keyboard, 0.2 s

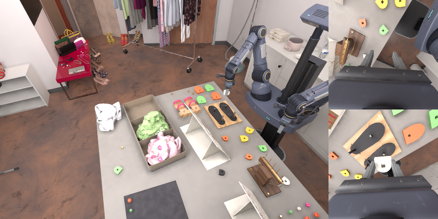R 436 1034 1184, 0 100 0, 21 0 98, 46. L 664 966 738, 1 100 0, 74 0 67, 55. Base. Camera 1241, -5 71 70, 100 7 0

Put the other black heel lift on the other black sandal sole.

R> w1 x10 L> a1 w1 B 25 27 -2.8
